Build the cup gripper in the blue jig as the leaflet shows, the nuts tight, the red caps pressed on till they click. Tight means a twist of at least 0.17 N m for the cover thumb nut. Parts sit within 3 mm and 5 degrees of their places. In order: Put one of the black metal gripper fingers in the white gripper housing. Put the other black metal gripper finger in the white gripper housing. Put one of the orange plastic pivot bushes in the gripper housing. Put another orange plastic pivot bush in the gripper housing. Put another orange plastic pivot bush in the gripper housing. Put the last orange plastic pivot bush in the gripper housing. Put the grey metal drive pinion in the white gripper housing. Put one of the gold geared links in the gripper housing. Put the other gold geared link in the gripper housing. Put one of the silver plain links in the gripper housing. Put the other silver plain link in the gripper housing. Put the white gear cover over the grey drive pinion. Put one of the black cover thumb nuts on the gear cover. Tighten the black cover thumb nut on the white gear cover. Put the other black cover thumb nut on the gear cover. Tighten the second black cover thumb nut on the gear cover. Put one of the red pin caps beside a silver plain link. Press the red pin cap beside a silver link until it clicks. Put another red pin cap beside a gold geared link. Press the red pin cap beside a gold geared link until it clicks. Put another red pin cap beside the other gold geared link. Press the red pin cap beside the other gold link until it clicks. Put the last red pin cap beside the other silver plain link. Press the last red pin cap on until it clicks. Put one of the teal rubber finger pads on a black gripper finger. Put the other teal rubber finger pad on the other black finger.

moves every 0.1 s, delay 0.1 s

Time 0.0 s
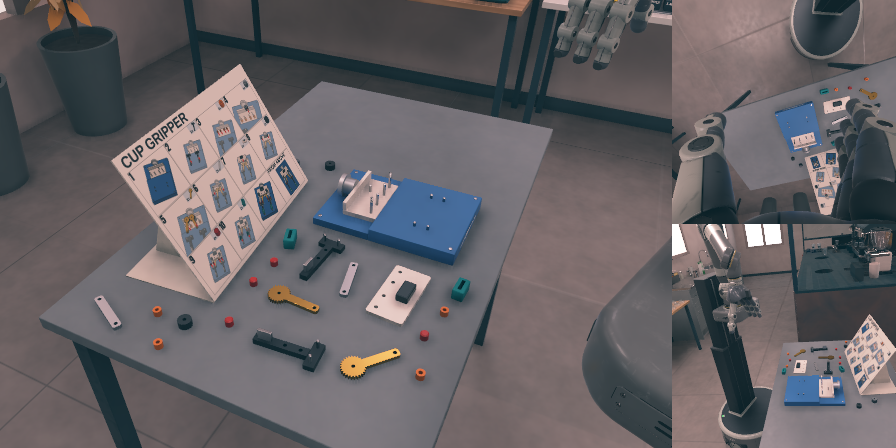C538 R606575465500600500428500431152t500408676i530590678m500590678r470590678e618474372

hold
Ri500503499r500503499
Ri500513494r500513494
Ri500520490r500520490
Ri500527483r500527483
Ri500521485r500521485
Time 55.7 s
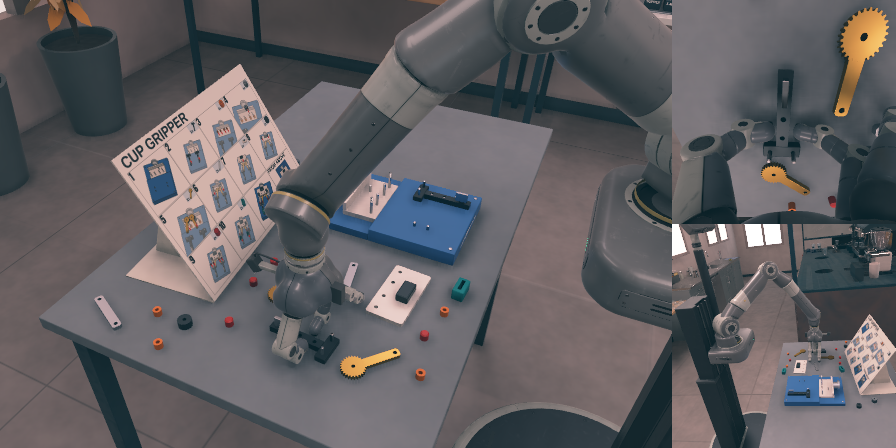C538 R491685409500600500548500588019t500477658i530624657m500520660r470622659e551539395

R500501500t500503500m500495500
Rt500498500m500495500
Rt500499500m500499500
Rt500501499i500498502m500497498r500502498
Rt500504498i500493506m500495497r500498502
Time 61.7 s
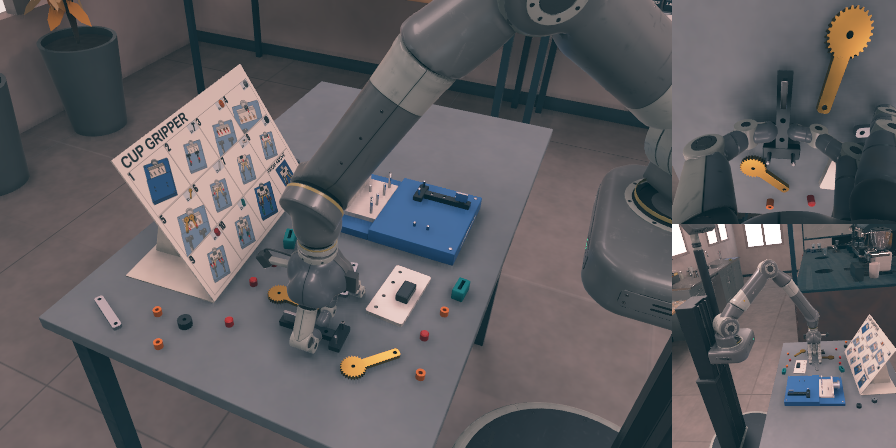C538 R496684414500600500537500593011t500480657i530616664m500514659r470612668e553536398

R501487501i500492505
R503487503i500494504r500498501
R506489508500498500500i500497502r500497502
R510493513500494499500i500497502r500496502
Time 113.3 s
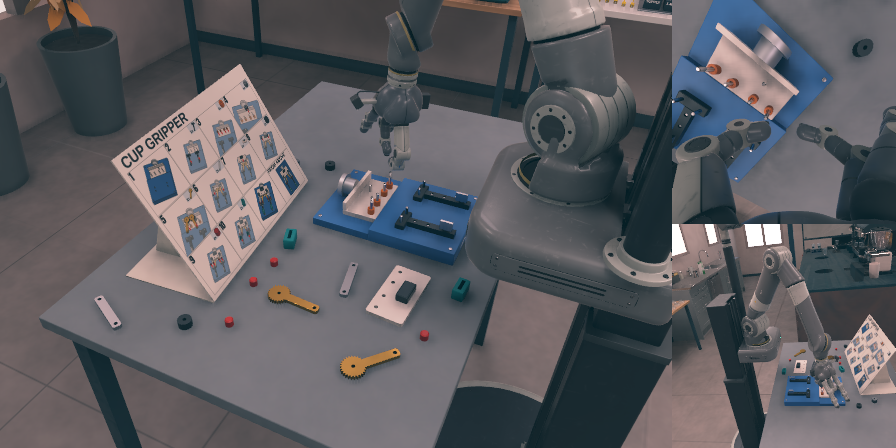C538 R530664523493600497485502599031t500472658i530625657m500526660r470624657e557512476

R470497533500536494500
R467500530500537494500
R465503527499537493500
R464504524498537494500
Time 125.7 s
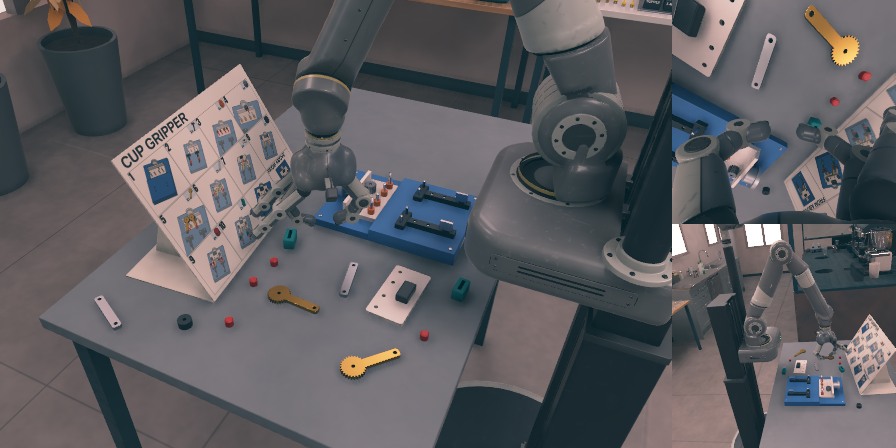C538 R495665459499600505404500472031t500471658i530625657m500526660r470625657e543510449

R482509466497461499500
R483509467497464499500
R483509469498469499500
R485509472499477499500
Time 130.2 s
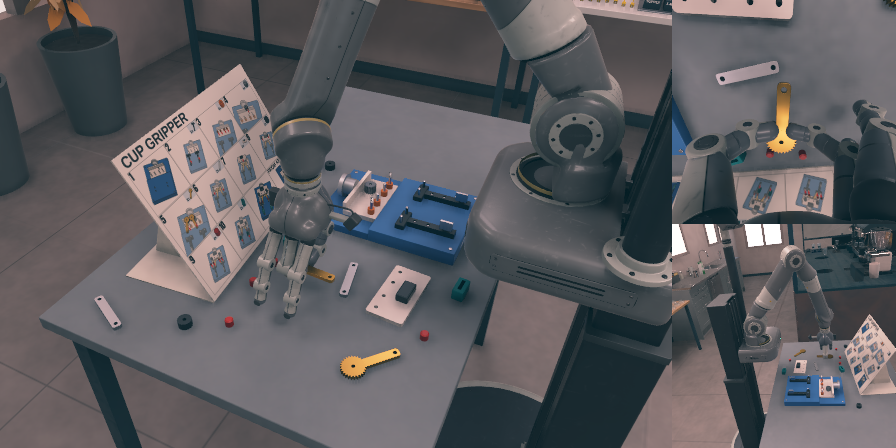C538 R490674445499600500451500413008t500481659i530598675m500513661r470598675e533517453

R536487545500505499500
R537487546500506500500
R537487546500505500500
R538487546500505499500
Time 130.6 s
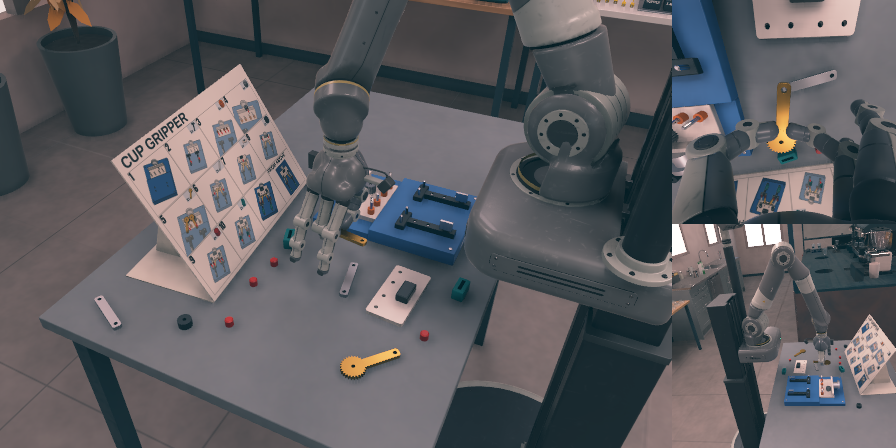C538 R508668467499600499444499417008t500481659i530595676m500513661r470595676e551509463

R536489546500505499500
R534491543500505499500
R530495537501504499500
R525499531
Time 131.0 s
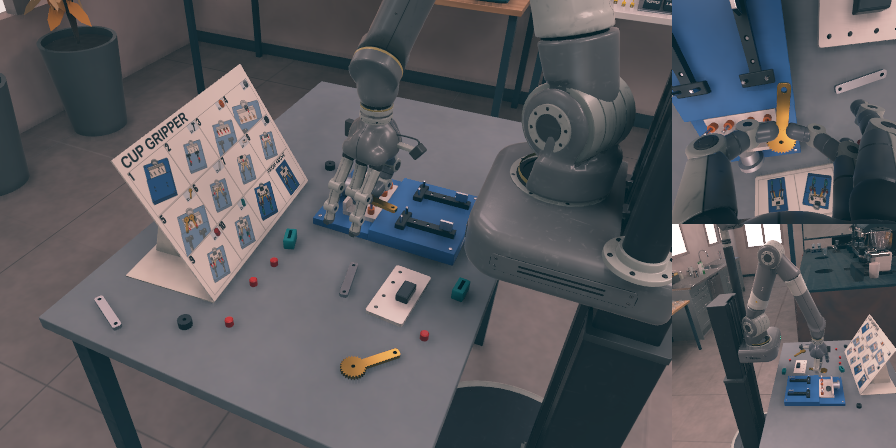C538 R521664484499600499439499421008t500481659i530595676m500513661r470595676e562507467

R518504523501501499500
R511508515
R505510507
R501508502
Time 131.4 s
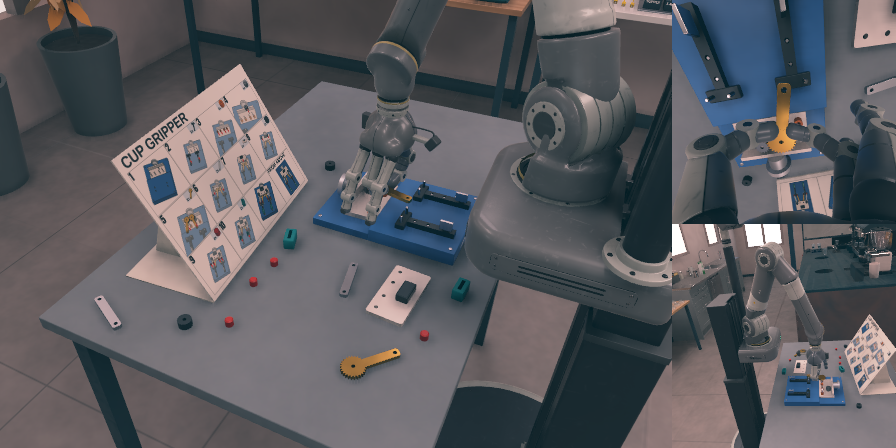C538 R528667494500600499437500422008t500481659i530595676m500513661r470595676e565508472

R500504500
hold
hold
hold
R500501500
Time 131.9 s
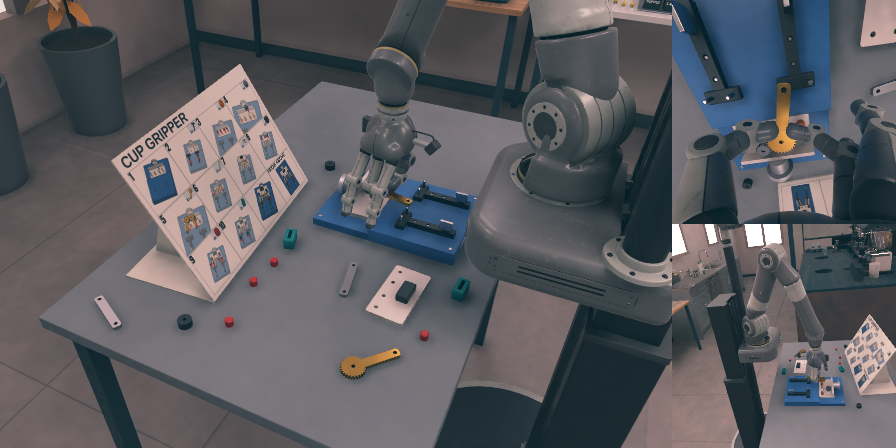C538 R528668494500600500437500422008t500481659i530595676m500513661r470595676e563509474

R500503500
R500504500
R500505499
R500508499
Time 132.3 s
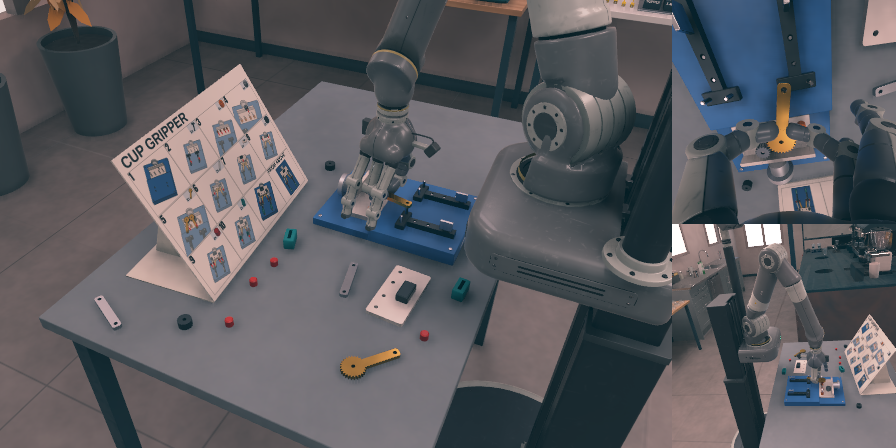C538 R528670494500600500437500422008t500481659i530595676m500513661r470595676e562510474

R500510500
R500507500
hold
hold
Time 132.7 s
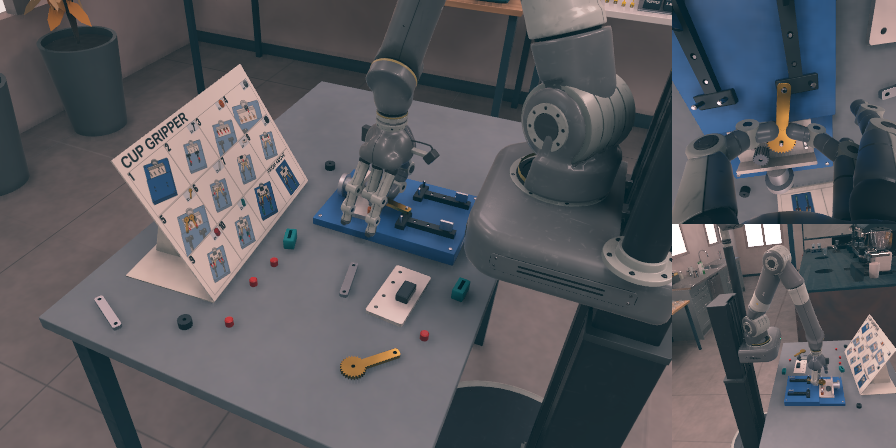C538 R528673494500600500437500422008t500481659i530595676m500513661r470595676e559512477

hold
R500500500t500507497m500490495
R500501500t500502499m500497499
R500501500t500499500m500501500
Rt500497500m500502500
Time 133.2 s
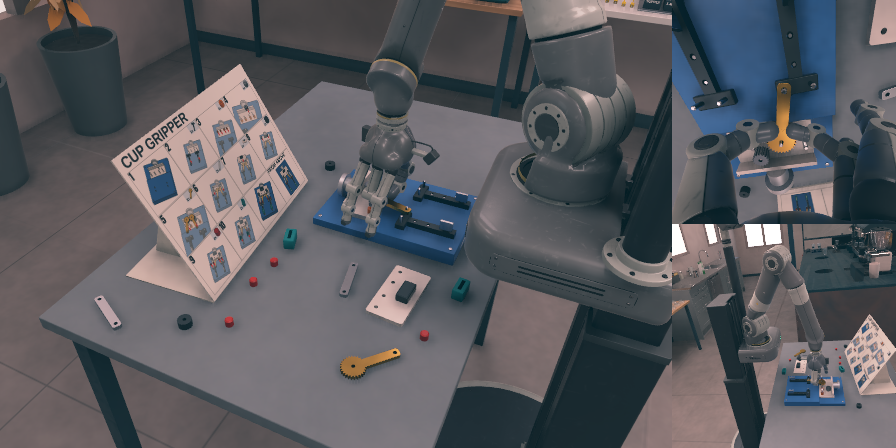C538 R528673494500600500437500422008t500481659i530595676m500513661r470595676e559512477

Rt500496500m500504500
R500498500t500493500i500508496m500509500r500508496
R500494500t500496499i500516491m500508499r500519490
R500490499t500498499i500517490m500505499r500520488
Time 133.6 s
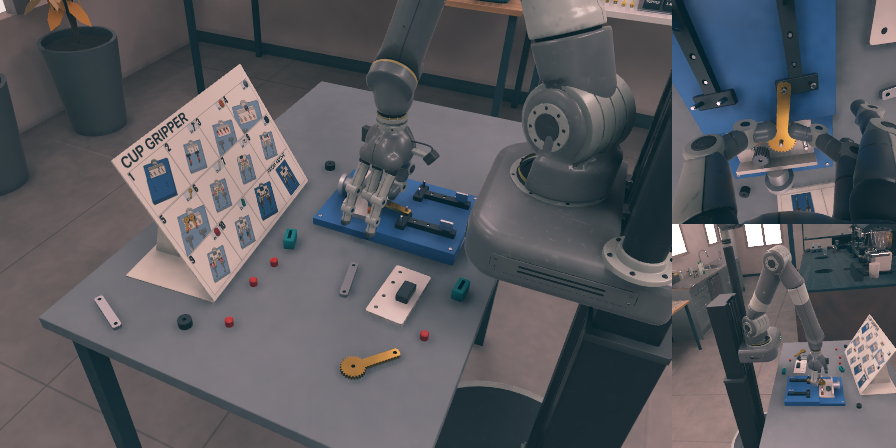C538 R528673494500600500437500422018t500476659i530599674m500519661r470599674e560511476

R496486494i500516490r500517488
R492483488499502500500i500512492r500512491
R488482478500509500500i500510492r500508493
R486484468500516500500t500501500i500507494r500504496
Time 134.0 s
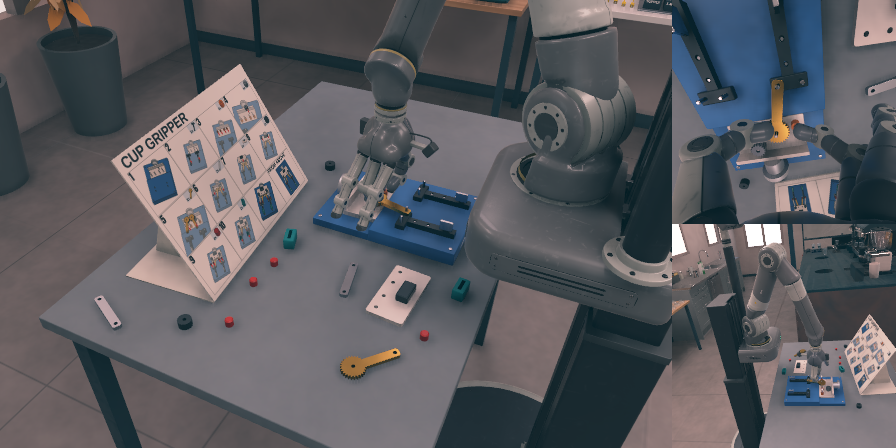C538 R526667491500600500436500423022t500476658i530617663m500522660r470620661e563508472

R485487457500523500500r500501499
R484490453499529500500r500503497
R486494452499532500500r500503497
R487497454499532500500r500505496
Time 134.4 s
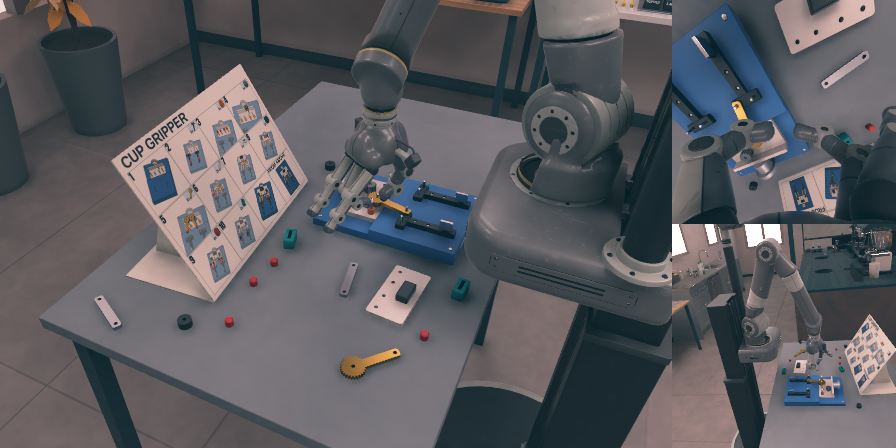C538 R520661473500600500414500449022t500476658i530624657m500522660r470621661e563504458

R488500455499532500500r500503497
R490502456499532500500
R490503457499532500500r500505496
R490503458499532501500r500505496
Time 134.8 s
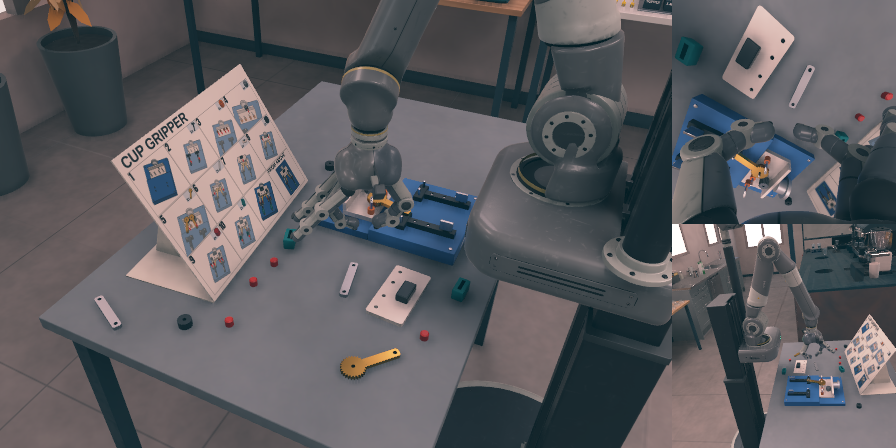C538 R515661451500600500400500502022t500476658i530624657m500522660r470619662e558503446

R491504458499533501500
R492506458499532500500
R492507457499532500500
R492509455500532500500
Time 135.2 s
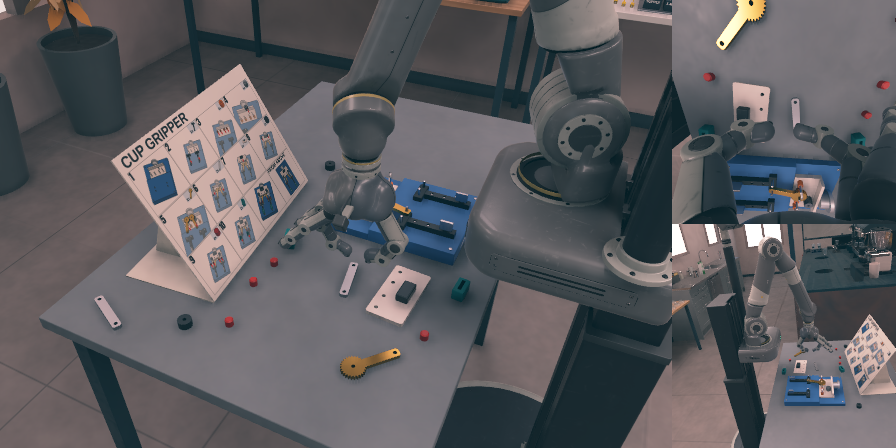C538 R512663434500600500410500544022t500476658i530624657m500522660r470624658e554504439

R494510453500531500500
R498512454499529501500
R501513455499527501500
R506512461500520500500
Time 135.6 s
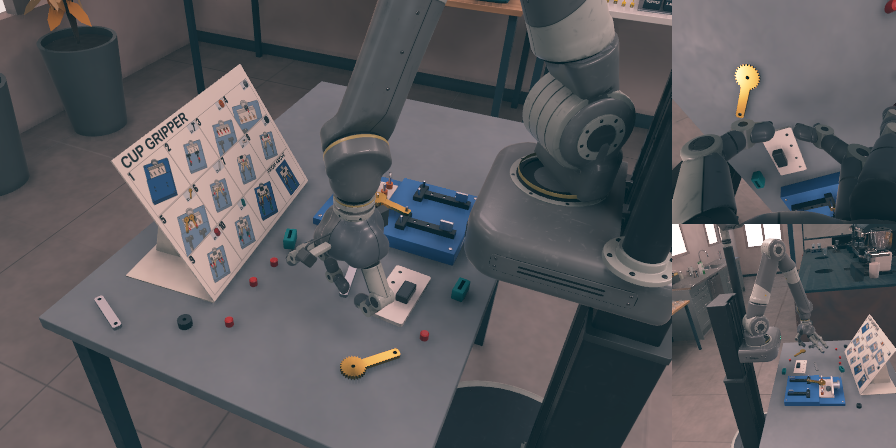C538 R509667414500600500441500581022t500476658i530624657m500522660r470624657e548508426

R511511468500513500500
R513509478499507501500
R511506489
R507503496
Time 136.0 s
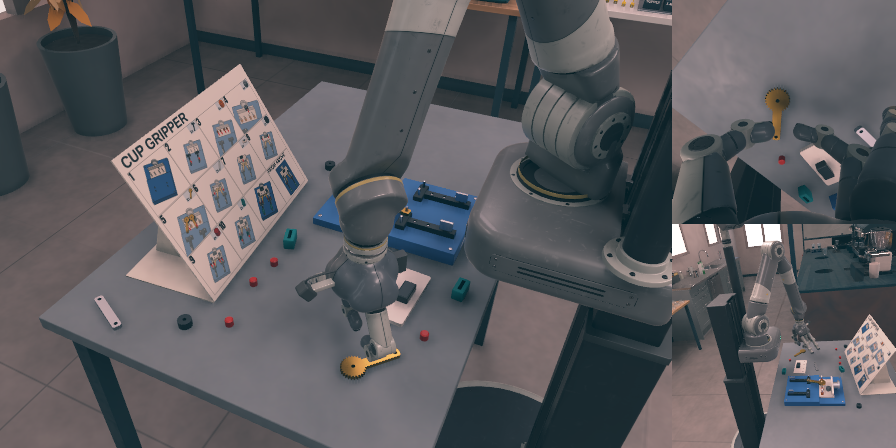C538 R514673399500600500461500592022t500476658i530624657m500522660r470624657e546511413

hold
hold
R500504500
R500509499
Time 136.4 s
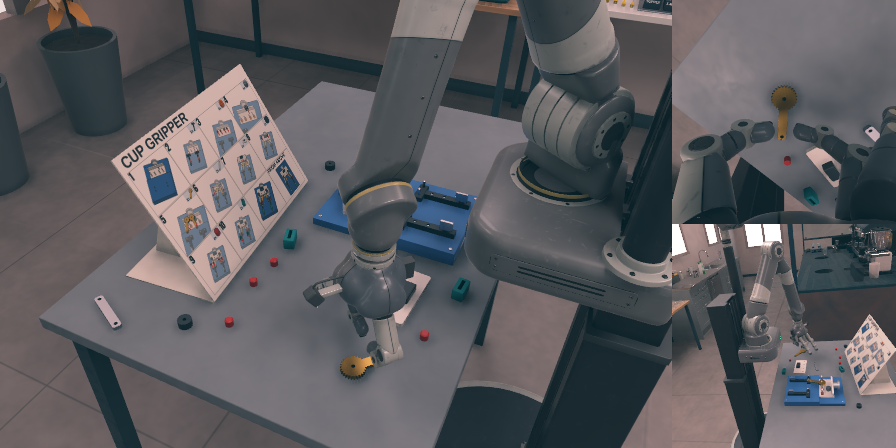C538 R515673399500600500461500592022t500476658i530624657m500522660r470624657e546511413

R499516499
R499520499500501500500
R500519500
R501514501
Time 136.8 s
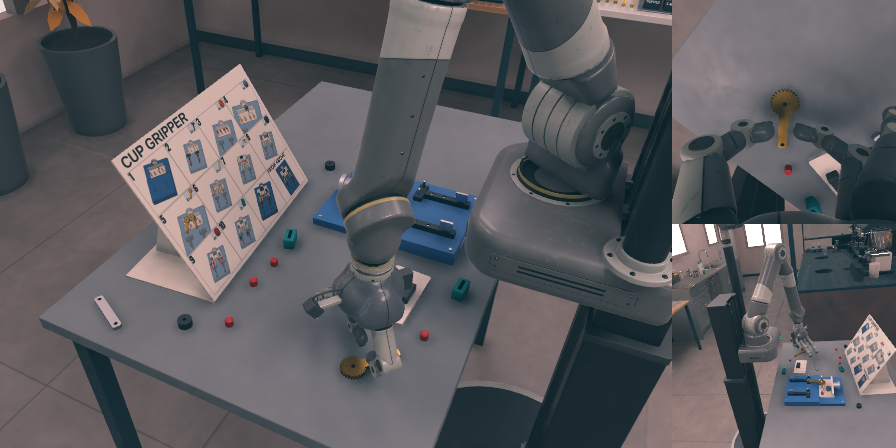C538 R515680398500600500461500592022t500476658i530624657m500522660r470624657e540515410

R501508501
R500505500
hold
hold
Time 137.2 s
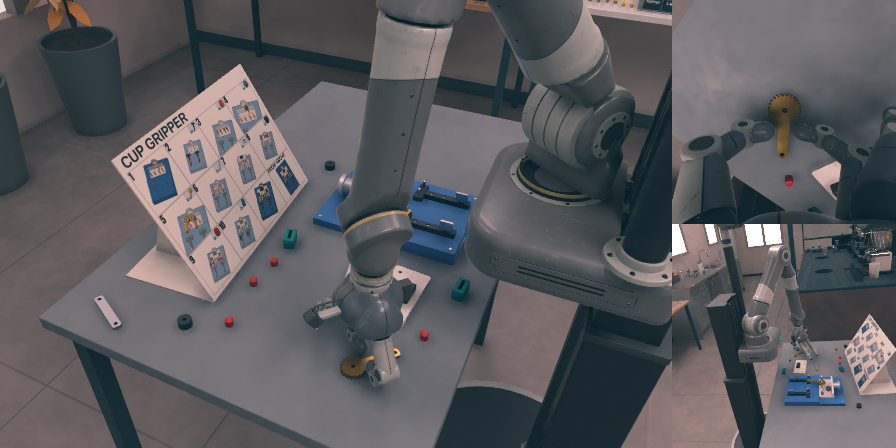C538 R515684398500600500462500592022t500476658i530624657m500522660r470624657e536519408

hold
R500500501t500504500m500496500
R500501501t500505500m500495500
Rm500495500
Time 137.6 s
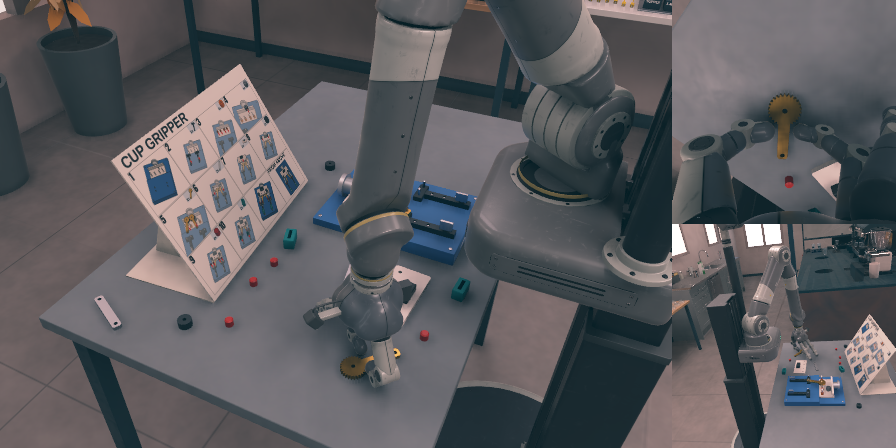C538 R515684399500600500462500592018t500478658i530624657m500520660r470624657e535519408

R500501501t500504500m500495500
Rt500498500m500495500
Rm500495500
Rt500499500m500499500
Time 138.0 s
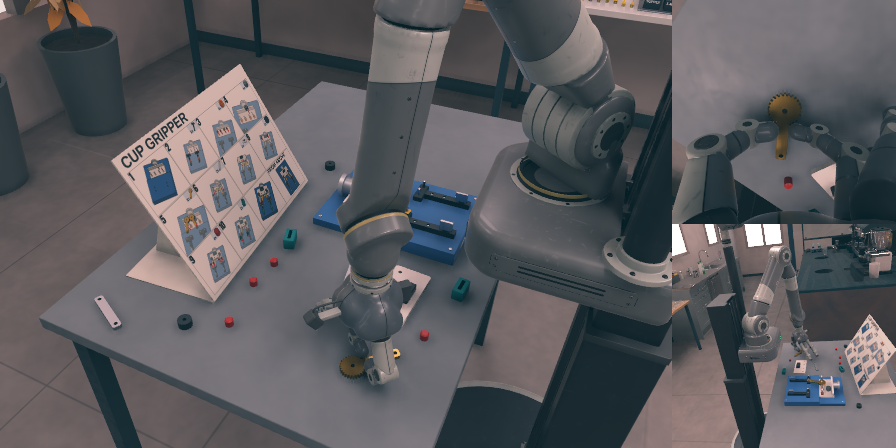C538 R515685399500600500462500592010t500481658i530624657m500515660r470624657e535519408

Rt500503499i500499501m500497498r500499501
R500497500i500494505m500497497r500497503
R500494500t500505498i500493506m500495497r500495504
R500491500i500492506m500494497r500494505
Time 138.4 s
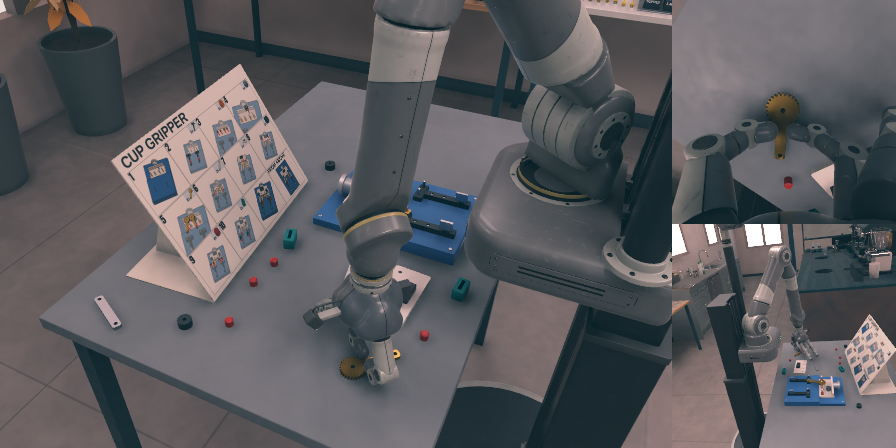C538 R515684399500600500462500592008t500480658i530623659m500512660r470624658e535519408

R501490500t500504498i500492506r500494505
R500490501t500504499i500492506m500496499r500492506
R500490502t500503502i500510492m500499503r500507494
R499491508t500503502r500509492
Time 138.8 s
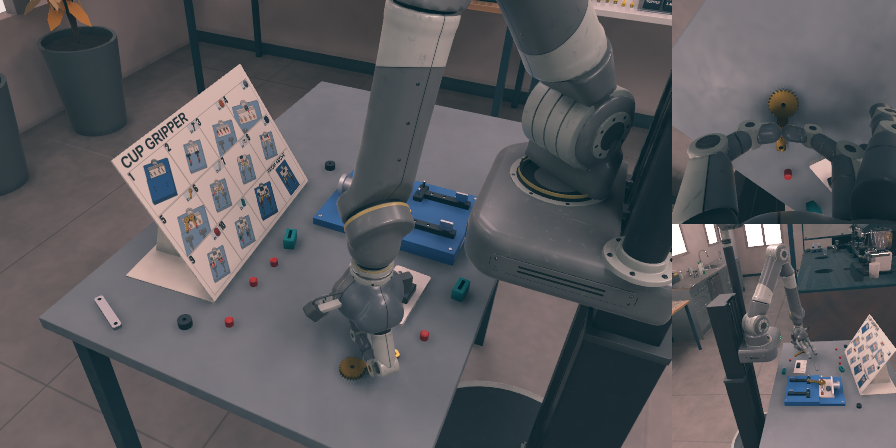C538 R515680399500600500461500592000t500485656i530613666m500507657r470616665e539516410

R498492516t500504501
R498490525500501500500t500505500
R497487533500503500500t500502498i500499500m500496498r500499500
R497485541500505500500t500505497i500493506m500491495r500494505
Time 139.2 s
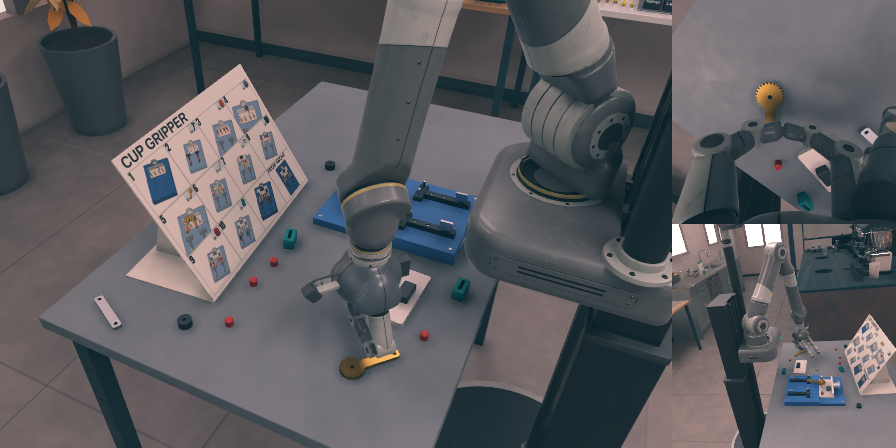C538 R514676405500600500462500593000t500488658i530624657m500508660r470624657e542512416

R497483547500507500500t500507495i500493506m500487492r500492506
R499481553500510499500i500492506m500488494r500492506
R499480556500512499500i500492506m500489494r500492506
R501481558501512500500i500492506r500492505
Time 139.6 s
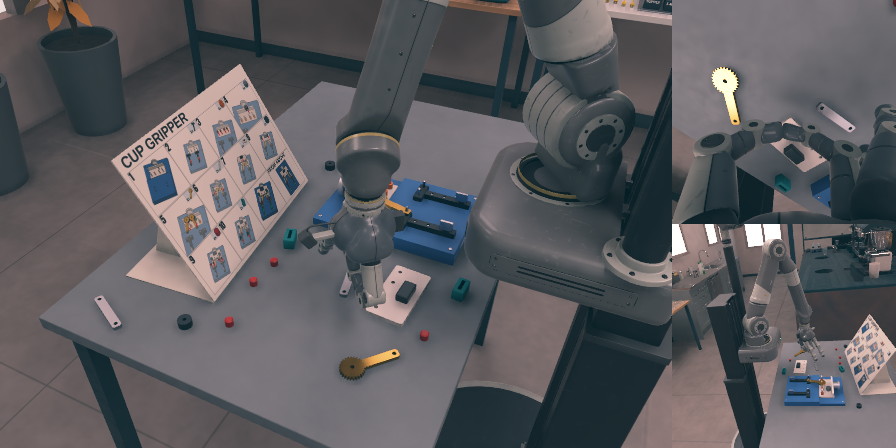C538 R513668426500600499472501596000t500488658i530617663m500506659r470617663e548507430

R502483559501512500500i500492505r500492505
R504485558501513499500i500492505r500492505
R506487559501513499500i500492505r500493504
R509489559501513500500i500492505r500493504
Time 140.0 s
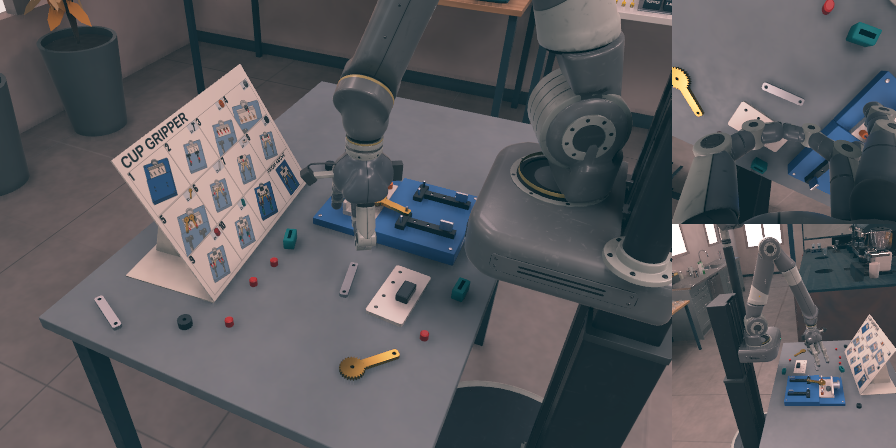C538 R513661452500600499491501600000t500488658i530607670m500506659r470607669e557503441

R511492559501512500500i500492504r500494504
R515497559501511499500r500495503
R518501558501511499500i500496502r500494503e497504523
R522506555501509500500i500497501r500495503
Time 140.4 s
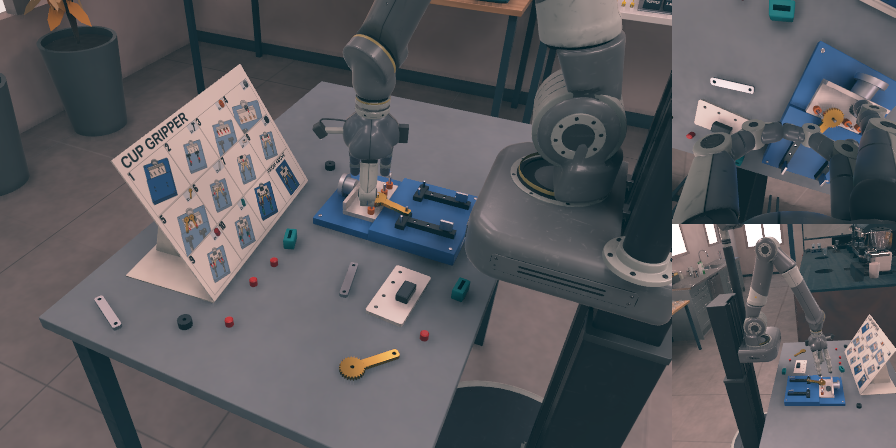C538 R519657481500600499512501599000t500488658i530597675m500506659r470599674e559504452

R524511550501506500500
R523514540r500498501
R521516531
R519515521
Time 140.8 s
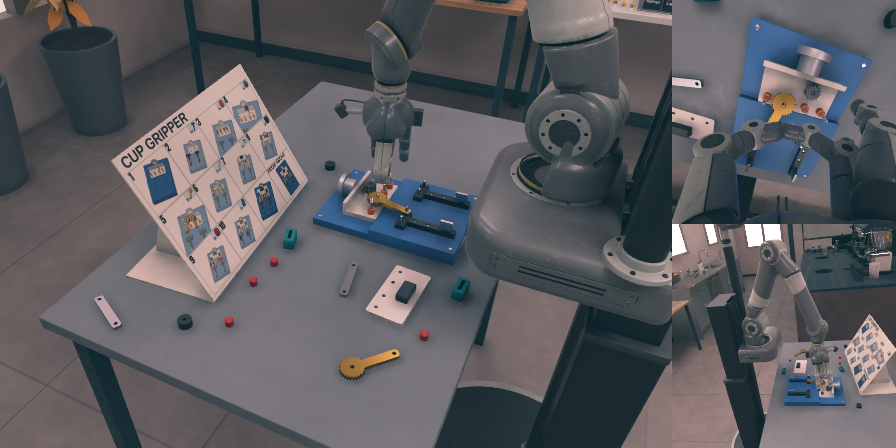C538 R528661500500600499519501598000t500488658i530595676m500506659r470595676e557506461

R515513513
R508510505
R503508501
hold
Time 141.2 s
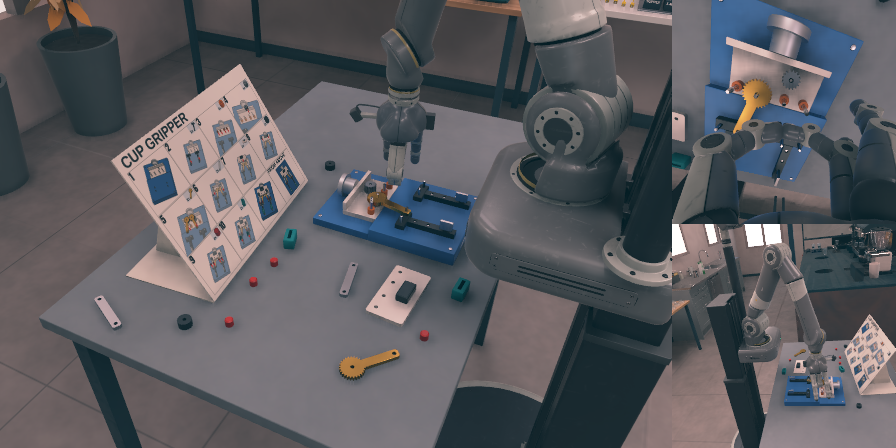C538 R534668506500600499519501598000t500488658i530595676m500506659r470594676e555510469

R500501500
hold
hold
R498498496t500505497i500503499m500492495r500503498
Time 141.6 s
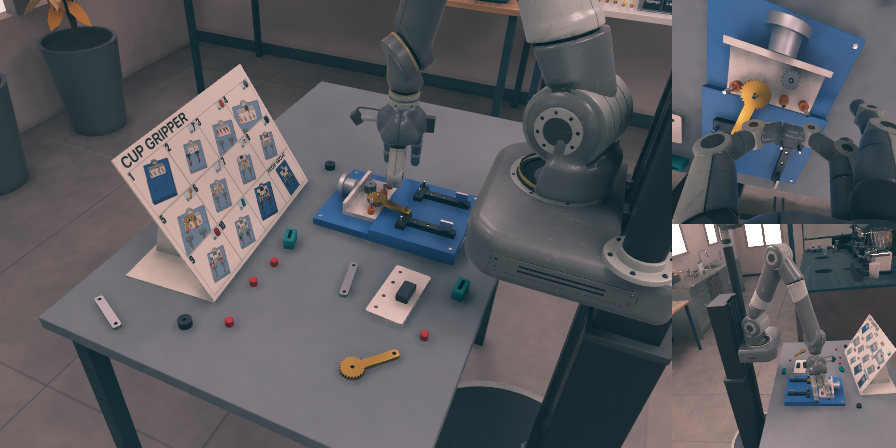C538 R534668506500600500519500598000t500488658i530595676m500506659r470594676e555510469

R495495491t500498499i500514493m500501498r500515492
R490492482t500490501i500521488m500512500r500523486
R485490472500498500500t500488502i500516490m500515501r500520487
R480490460500495500500t500491500i500516489r500514490
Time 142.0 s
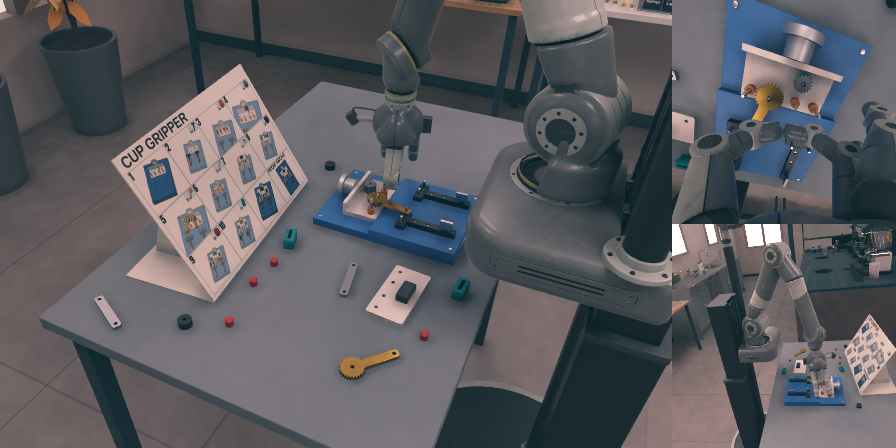C538 R531666500500600500519500598005t500483658i530611668m500512659r470611667e555508465

R478491452500493500500i500512490r500509494
R478492446500491500500t500498499r500506496
R479494443499490500500t500499500r500504497
R480496442499489500500
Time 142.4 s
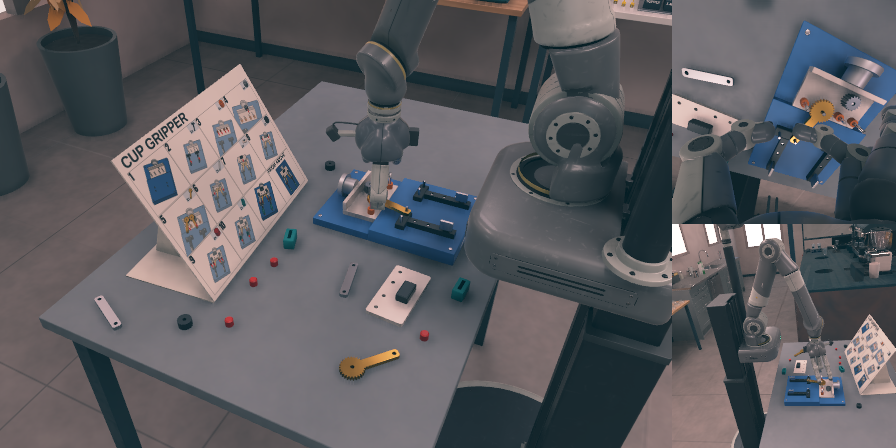C538 R521662475500600500505500600021t500477657i530624657m500521660r470624657e557504449

R481497441499488500500
R484498440499488500500
R487500439499488500500
R489502440499488500500
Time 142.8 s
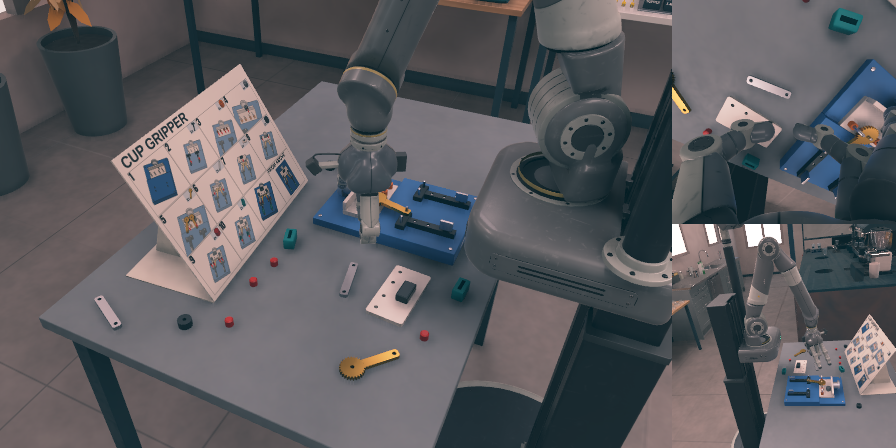C538 R515661452500600500489500599021t500476658i530625656m500521660r470625657e557503441

R491505439499489500500
R494508439499489500500
R498510440499490500500
R501512442499491501500
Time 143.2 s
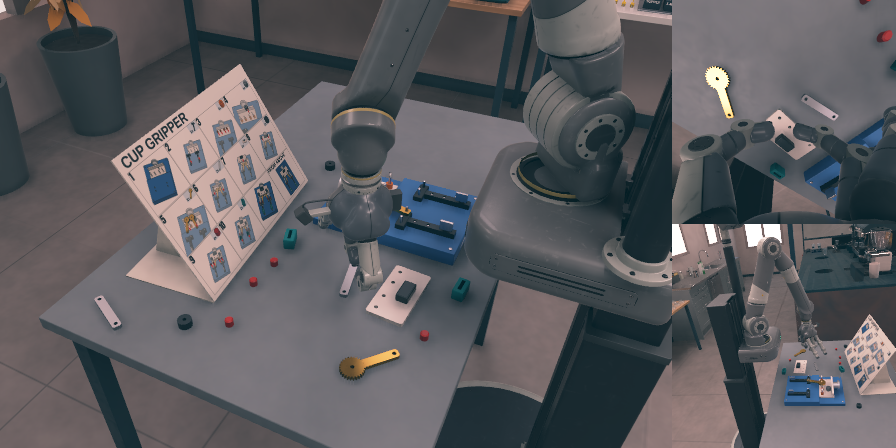C538 R512663425500600501472499596022t500476658i530625656m500521660r470625657e554504431

R503515446499492501500
R505516455498494500500
R505515465498497500500
R503512478499499500500
